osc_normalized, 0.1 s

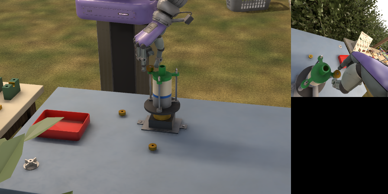R 545 359 1001, -1 2 -100, 79 -61 -2, 13, tips 16 25 122, 15 71 123, 7 34 80, -9 30 73, -17 30 64. Base. Camera 1735 777 1561, -83 -30 -47, -33 94 -2

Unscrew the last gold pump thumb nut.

[0.000, 0.000, 0.000, -0.002, -0.003, -0.309, 0.90, 0.001, 0.009, 0.000, 0.000, 0.000, 0.000, 0.000, 0.000, 0.000, 0.000, 0.000, 0.000, 0.000, 0.000, 0.000, 0.000, 0.000, 0.000]
